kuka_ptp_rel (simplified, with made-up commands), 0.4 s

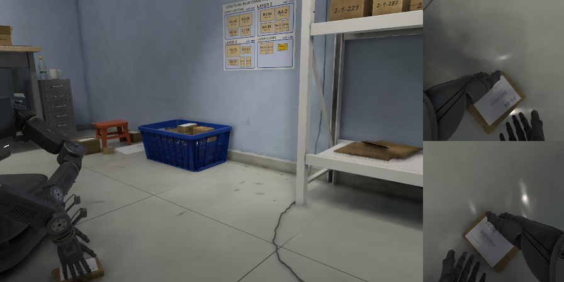R joints 78 51 -123 95 -86 34 -83, 436 -186 87, -28 75 -59, 44 -45 -78, 31, tips 58 74 72, 27 113 88, 5 121 94, -18 115 89, -39 96 78. L joints 55 -4 -100 80 -143 71 33, 426 -164 87, 50 -62 -60, 16 -61 77, 31, tips 57 -73 72, 28 -113 88, 4 -122 93, -18 -114 89, -40 -96 77. Torso joints 58. Base. Camera 857 -1139 673, 4 97 -22, 100 -5 -3

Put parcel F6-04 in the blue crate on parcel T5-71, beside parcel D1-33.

R: PTP_REL {A1 -0.84, A2 -0.90, A3 -0.25, A4 -0.62, A5 -0.58, A6 -0.91, A7 0.67}
R: GRIP(25.0)
R: SET_index({index_x -1.0, index_y -6.8, index_z 5.9})
R: SET_middle({middle_x 0.0, middle_y -5.8, middle_z 4.9})
R: SET_ring({ring_x 0.6, ring_y -5.4, ring_z 3.4})
R: SET_little({little_x 0.5, little_y -2.6, little_z 1.5})
L: PTP_REL {A1 -2.36, A2 -0.75, A3 2.04, A4 -2.38, A5 -1.91, A6 -0.05, A7 -2.21}
L: GRIP(26.1)
L: SET_thumb({thumb_x -1.6, thumb_y -1.6, thumb_z 0.0})
L: SET_index({index_x -0.6, index_y 4.6, index_z 3.7})
L: SET_middle({middle_x -0.1, middle_y 6.3, middle_z 5.0})
L: SET_ring({ring_x 1.2, ring_y 6.6, ring_z 6.1})
L: SET_little({little_x 1.4, little_y 3.3, little_z 2.9})
